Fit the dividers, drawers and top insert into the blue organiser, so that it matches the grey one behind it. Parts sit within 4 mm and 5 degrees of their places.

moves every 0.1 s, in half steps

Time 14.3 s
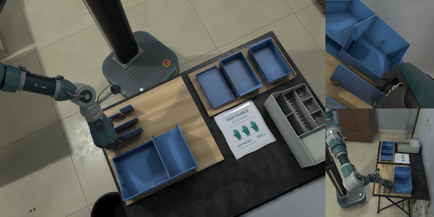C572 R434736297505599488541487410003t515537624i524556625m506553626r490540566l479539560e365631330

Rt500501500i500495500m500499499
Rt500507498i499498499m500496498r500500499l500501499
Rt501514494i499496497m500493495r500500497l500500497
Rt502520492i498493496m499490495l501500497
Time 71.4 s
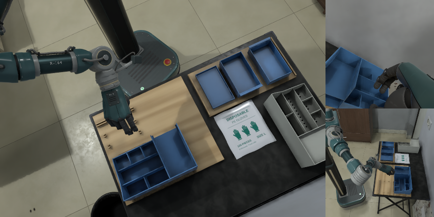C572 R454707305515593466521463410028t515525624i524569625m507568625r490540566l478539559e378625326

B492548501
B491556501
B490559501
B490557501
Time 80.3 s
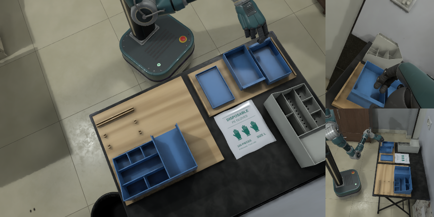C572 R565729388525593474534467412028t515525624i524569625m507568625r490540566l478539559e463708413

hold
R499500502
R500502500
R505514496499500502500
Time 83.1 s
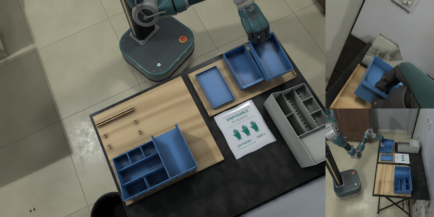C572 R567729384524594474534467412000t515538624i523553625m506552625r490540560l479540554e463707410

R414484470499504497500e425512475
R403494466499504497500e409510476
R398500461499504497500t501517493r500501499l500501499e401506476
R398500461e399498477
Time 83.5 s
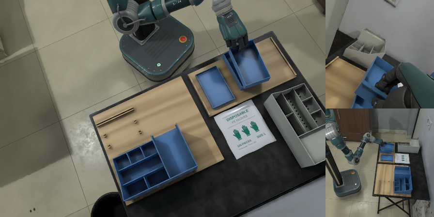C572 R545726375525593473531466411000t515538624i523553625m506552625r490541557l478541552e444709405

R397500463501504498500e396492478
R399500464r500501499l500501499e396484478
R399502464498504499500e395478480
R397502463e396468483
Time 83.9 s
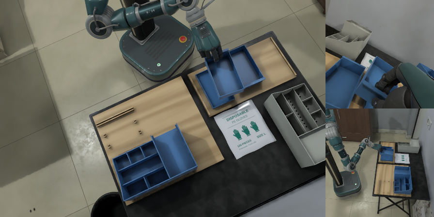C572 R523726367526593473529466411000t515538624i523553625m506552625r490542556l478542551e421706400

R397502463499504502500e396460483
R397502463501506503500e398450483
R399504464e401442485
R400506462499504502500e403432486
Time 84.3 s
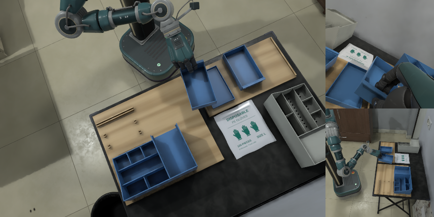C572 R501727358525593473527466410000t515538624i523553625m506552625r490542556l478542551e399696397

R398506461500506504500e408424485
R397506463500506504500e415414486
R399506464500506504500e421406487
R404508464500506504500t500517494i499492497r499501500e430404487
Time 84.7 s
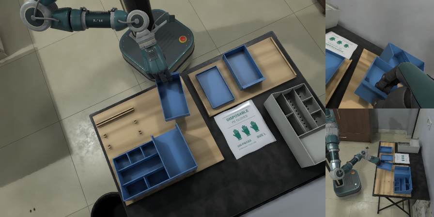C572 R479728349521594472524467409000t515538624i523553625m506552625r490542556l478542551e380678394

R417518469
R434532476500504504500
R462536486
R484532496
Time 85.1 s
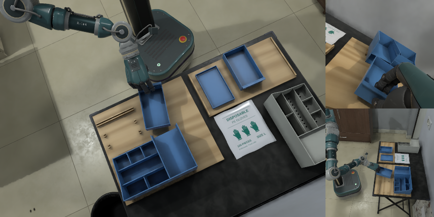C572 R465733344518594472523468408000t515538624i523553625m506552625r490543556l478542551e373667394

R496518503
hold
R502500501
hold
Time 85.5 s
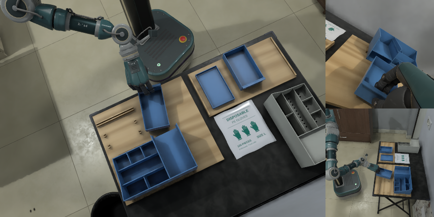C572 R464737343518594472523468408000t515538624i523553625m506552625r490543556l478542551e373669395

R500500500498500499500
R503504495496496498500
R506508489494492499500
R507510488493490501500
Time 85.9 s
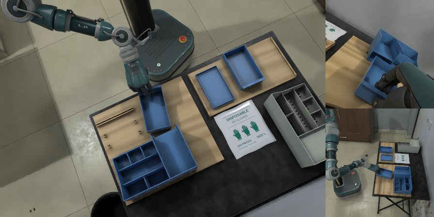C572 R464738342520593470525466409000t515538624i523553625m506552625r490543556l478542551e373670396

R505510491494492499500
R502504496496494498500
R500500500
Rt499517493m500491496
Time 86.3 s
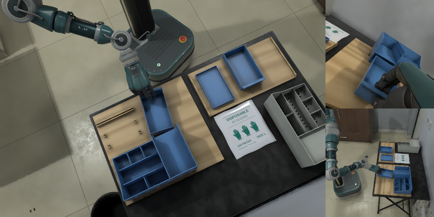C572 R465739340521593469529464412000t515538624i523553625m506552625r490543556l478542551e373670396

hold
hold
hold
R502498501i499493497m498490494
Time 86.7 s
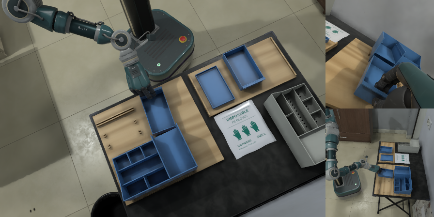C572 R465739340521593469529464412000t515538624i523553625m507552626r490543556l478542551e374670396

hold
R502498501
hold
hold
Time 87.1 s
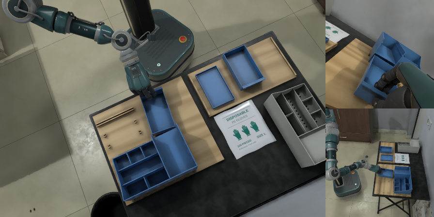C572 R465739340521593469529464412000t515538624i524553625m506552625r490543556l478542551e374670396

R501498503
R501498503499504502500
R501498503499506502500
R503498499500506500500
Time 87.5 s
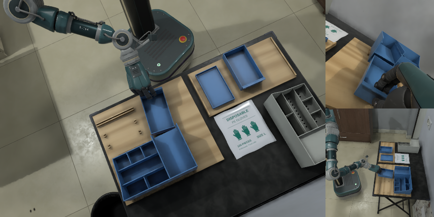C572 R465739340520593468527464411000t515538624i524553625m506552625r490543556l478542551e374671396

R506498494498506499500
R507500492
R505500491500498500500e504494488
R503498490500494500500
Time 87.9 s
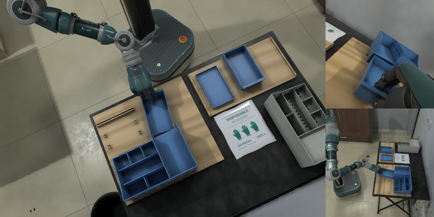C572 R466739338520593468525463411000t515538624i524553625m506552625r490543556l478542551e375673396

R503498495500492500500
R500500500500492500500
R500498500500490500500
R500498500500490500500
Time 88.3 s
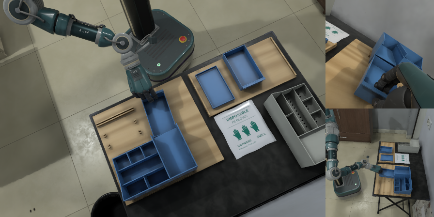C572 R466739337522593469531464412000t515538624i524553625m506552625r490543556l478542551e375670394

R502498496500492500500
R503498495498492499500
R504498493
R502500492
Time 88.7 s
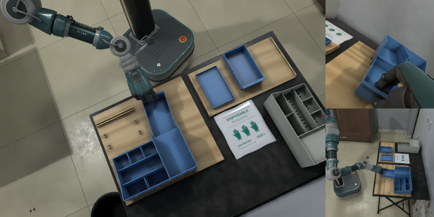C572 R467739336523593470536463414000t515538624i524554625m506552625r490543556l478542551e374668393

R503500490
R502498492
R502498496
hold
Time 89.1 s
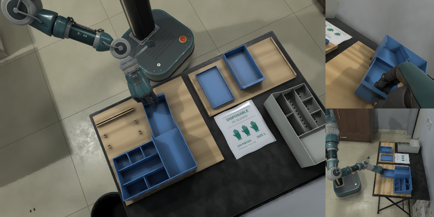C572 R467739334524593470536463414000t515538624i524554625m506552625r490543556l478542551e375668392

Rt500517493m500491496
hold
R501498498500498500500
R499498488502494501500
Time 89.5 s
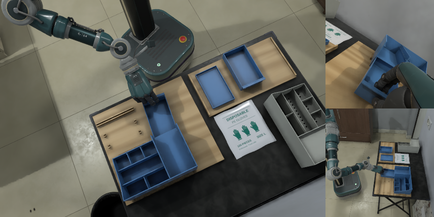C572 R467739334524593470536463414000t515538624i524554625m508552625r490543556l478542551e375668392

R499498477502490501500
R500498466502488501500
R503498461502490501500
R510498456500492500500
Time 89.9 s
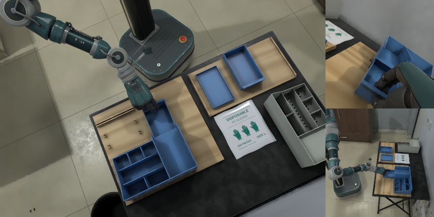C572 R467739327525593474543465417000t515538624i524554625m508552625r490543556l478542551e377664387

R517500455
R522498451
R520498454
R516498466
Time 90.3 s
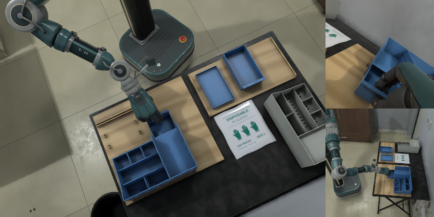C572 R471739316525593474544465417000t515538624i524554625m508552625r490543556l478542551e382667383

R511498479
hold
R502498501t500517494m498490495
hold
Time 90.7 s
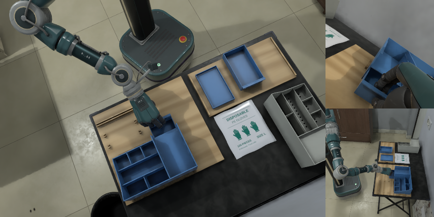C572 R473739313525593474544465417000t515538624i524554625m508551625r490543556l478542551e384668382

hold
Rt500511496i499496498m498494497
R499496502t500502500i500499500m500499500
Rt500499500i500501500m500501500e500492496
R500498504t500499500i500501500m501502500
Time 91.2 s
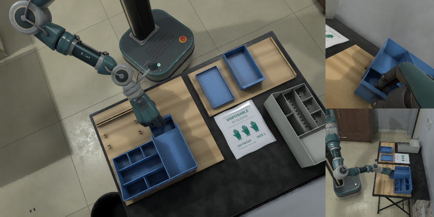C572 R473739313525593474544465417002t516536624i525554625m507552626r490543556l478542551e384667381

Rt500499499i500502499m500502499
Rt500498500i500503500m500503500
R497496505t499492500i500508500m500510500r500499502l500499502
R496492507t499491500i500509501m500512500r500497504l500499503
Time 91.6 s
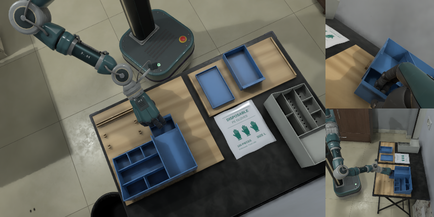C572 R472739313525593474544465417010t516533624i524559625m508557626r490543557l478542551e384667381

R498478508t500494500i499507500m499509499r500498506l501498506
R499466511t500503500i499499500m499500500r500500504l501499503
R496466528494504499500r500500503l501498503
R494476545487510495500i500497500r500500502l501499503
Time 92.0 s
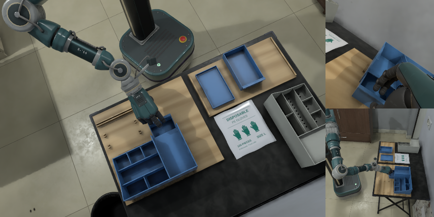C572 R472733316526593472543463418018t515530624i524562625m507563625r490541562l478540556e381662382

R495502552481514492500r500500502
R494526549480514494500r500500502
R494536533484510496500r500500502l500500501e500566555
R498532517490506497500l500500501e504544534
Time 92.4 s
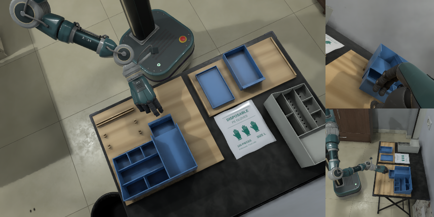C572 R471736324526588460534452419015t515532624i524561625m507562625r490541565l479539559e379675393

R499520506e504524518
Re501508507
hold
hold
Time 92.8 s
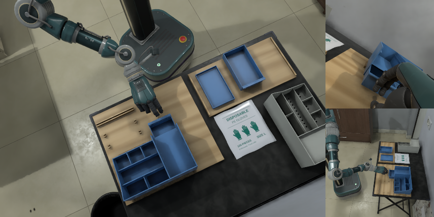C572 R470739325526586457533450420015t515532624i524561625m507562625r490541566l479539559e379678396

R506498489
R512498477
R516500466
R519500460
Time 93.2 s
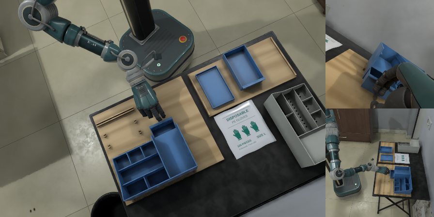C572 R473739319526586457533450420015t515532624i524561625m507562625r490541566l479539559e382679394

R519498460
R516498466
R511498476
R507498488
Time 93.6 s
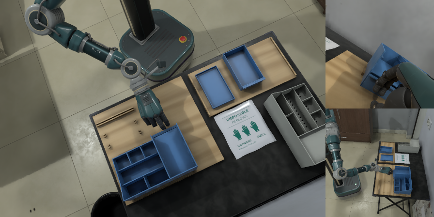C572 R476739312526586457533450420015t515532624i524561625m507562625r490541566l479539559e387681390

R505498491
R504498493
R502498496
hold
Rm500503501
hold
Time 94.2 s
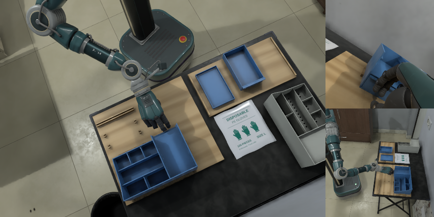C572 R476739311526586457532450420014t515532624i524561625m506560625r490541566l479539559e388682390

R501498503
R496492516m500504501e488484498
R493484530499498502500e478476499
R506480548500490504500m500501500
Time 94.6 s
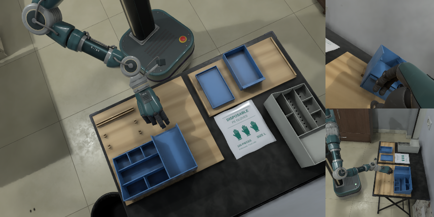C572 R476737315526586457534450420016t515532624i524561625m506564626r490541566l479539559e386679389

R529476556498480508500t500499500i500501500
R560478553495468513500
R584484543496462516500
R595486538495458518500
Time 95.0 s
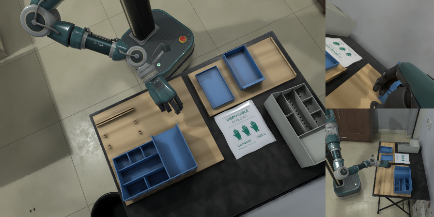C572 R490734325527588461557452433017t515531624i524562625m506563626r490541566l479539559e387676385

R597486539495456518500
R596484541497456519500
R596486541500456521500e562474440
R597488539504456522500e572468439
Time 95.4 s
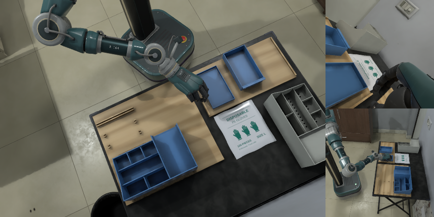C572 R511731334525591468581462456017t515531624i524562625m506563626r490541566l479539559e399673374

R595488538506458522500e580466441
R595488538508458523500
R593490539507458524500
R591490538509458525500
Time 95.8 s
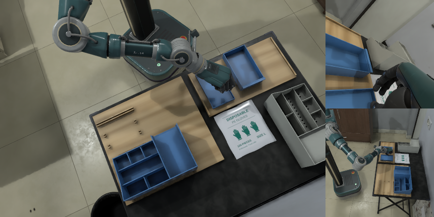C572 R531730342516596479596480482017t515531624i524562625m506563626r490541566l479539559e418666363

R589490537511460526500
R590490535511460526500
R590490535511460526500
R589490537514460525500
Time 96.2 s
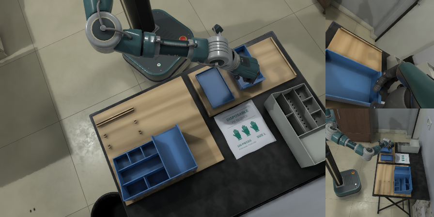C572 R550729348501599490600500510017t515531624i524562625m506563626r490541566l479539559e444659358

R587492538514462525500
R579494536512466525500
R567494532509470521500
R548496521506478514500
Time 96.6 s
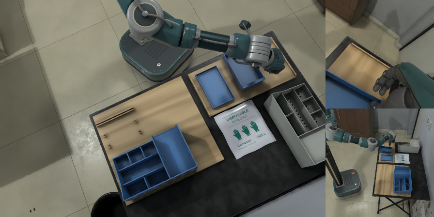C572 R566728355486599497593515534017t515531624i524562625m506563626r490541566l479539560e472659365

R529496513504486509500
R511498508
hold
R499500502
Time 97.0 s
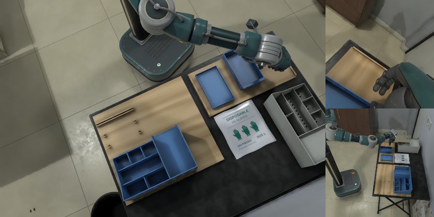C572 R568728356483598498591517538017t515531624i524562625m506563626r490541566l479539560e480658370

hold
hold
hold
R498498504
R496506503
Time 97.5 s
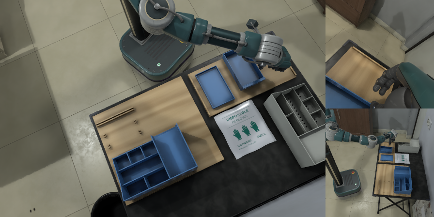C572 R568728356483599497591517538017t515531624i524562625m506563626r490541566l479539560e480658370

R491522500
R488536501
R488544501
R490544501t500504500i500496500m500494500
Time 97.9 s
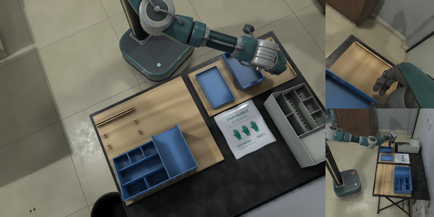C572 R566735356483598497591517538017t515531624i524562625m506563626r490541566l479539559e480662371

R495534502
R498520504t500504500i500496500m500494500
Rt500504500i500495500m500494499
Rt500504500m500494500
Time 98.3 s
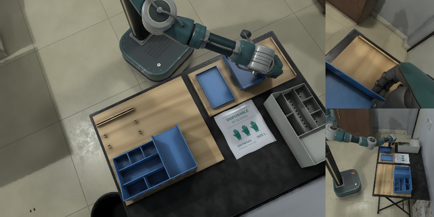C572 R566740356483598497591517538008t515535624i524558625m506557626r490541566l479539559e480665373

Rt500504500i500495500m500495500
Rt500504500i500495500m500496500
Rt500502499i500499499
Rt501510496i499497498m499494497r500500498l500500498
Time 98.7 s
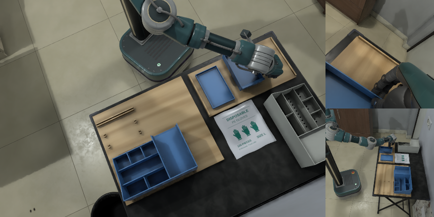C572 R566740356483598497591517538000t515538625i524553626m507553626r490541566l479539559e480665373

Rt502517493i498494497m499492495r500500497l501500497
Rt502519492i498493497m499491494
Ri498492497m499490495r500500497l501501497
Rm499491495r500500497
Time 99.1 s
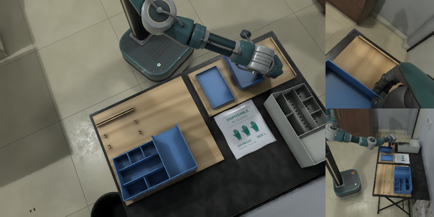C572 R566740356483598497591517538000t515540623i523552625m507552625r490541563l479539557e480665373

Rl500500498e506492501
R497498505r500501497l500500498
hold
Ri498493497r500501497l500501498
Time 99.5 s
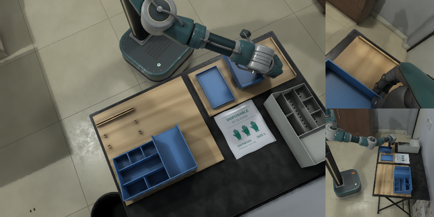C572 R566740356483599497591517538000t515540623i523552625m507551625r490541559l479540554e480663372

hold
R500496504
R500480504r500501498l500501499
R496462503497502501500
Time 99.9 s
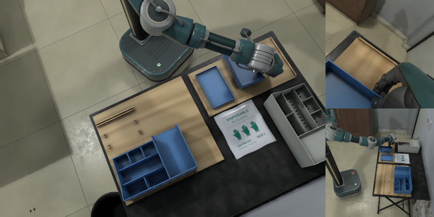C572 R566738356483598497591517538000t516540623i523553625m507551625r490542557l478541552e480663372

R485452499497510501500
R470450493500522500500
R454466489502534501500
R443484488500542500500
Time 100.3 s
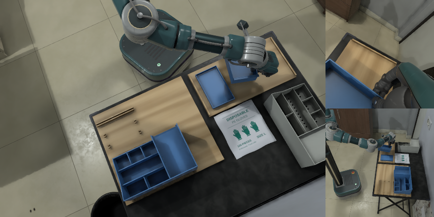C572 R558730354483598500597517519000t516540623i523553625m507551625r490542556l478541551e468658364

R436492488500546500500
R432492486500550500500
R431492485502550501500e426480478
R431492485502550501500e430480483
